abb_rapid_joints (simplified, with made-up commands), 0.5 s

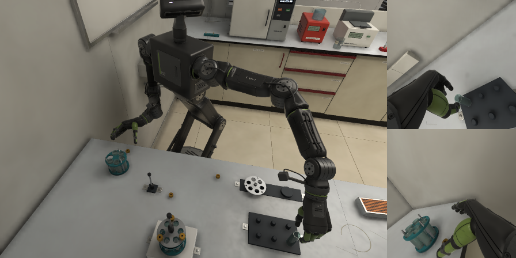R joints -5 9 -53 115 -67 -65 136, 413 -6 56, 79 48 -37, 56 -81 16, 96, tips 15 -12 123, 21 106 124, 4 106 125, -13 107 122, -28 104 102. L joints 46 101 -73 55 124 -36 -18, 283 812 116, 1 1 -100, -80 -60 -1, 19, tips 15 -23 125, 15 -71 125, 6 -43 74, -10 -40 66, -22 -39 60. Torso joints 450. Base. Camera 726 740 824, -54 -49 -69, -68 73 1
T_ROB_R: MoveAbsJ [-4.7,9.2,-52.8,115.3,-67.3,-65.2,136.4], v10, fine, tool0;
T_ROB_R: g_MoveTo 96.0;
T_ROB_R: Set_thumb [15.0,-12.0,123.1];
T_ROB_R: Set_index [21.1,105.7,124.2];
T_ROB_R: Set_middle [4.0,106.3,125.3];
T_ROB_R: Set_ring [-12.5,106.7,121.6];
T_ROB_R: Set_little [-28.1,104.4,102.2];
T_ROB_L: MoveAbsJ [45.8,100.9,-73.4,54.9,123.7,-36.4,-17.9], v10, fine, tool0;
T_ROB_L: g_MoveTo 19.4;
T_ROB_L: Set_thumb [15.1,-22.7,124.7];
T_ROB_L: Set_index [15.0,-71.1,125.2];
T_ROB_L: Set_middle [6.5,-43.1,74.0];
T_ROB_L: Set_ring [-9.8,-40.3,66.3];
T_ROB_L: Set_little [-21.5,-38.6,59.7];
Set_torso [449.8];
Set_base [0.0,0.0,0.0];

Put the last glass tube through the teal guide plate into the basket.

T_ROB_R: Set_ring [-12.6,106.7,121.6];
T_ROB_L: MoveAbsJ [45.4,100.6,-73.7,55.3,123.4,-35.6,-17.2], v10, fine, tool0;
T_ROB_L: Set_thumb [14.9,-23.1,124.2];
T_ROB_L: Set_index [15.0,-70.2,125.2];
T_ROB_L: Set_middle [6.4,-43.1,73.8];
T_ROB_L: Set_ring [-9.8,-40.1,66.1];
T_ROB_L: Set_little [-21.1,-39.1,59.3];
Set_base [-0.1,0.1,0.0];
